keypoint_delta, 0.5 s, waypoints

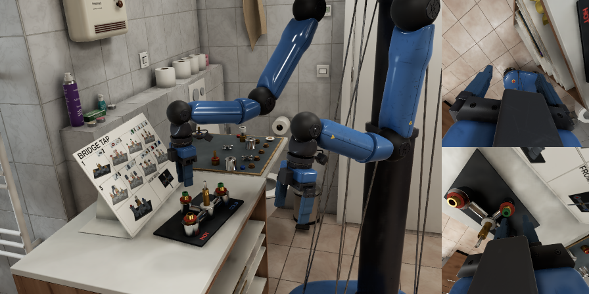R -150 550 1169, -1 100 0, -54 0 84, 31. L 147 537 923, -18 98 -9, -44 0 90, 94. Base. Camera 1564, -2 36 93, 100 7 0

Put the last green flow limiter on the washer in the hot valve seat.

R529453691439494484475495498 L500500501501499500501499500 B500500500
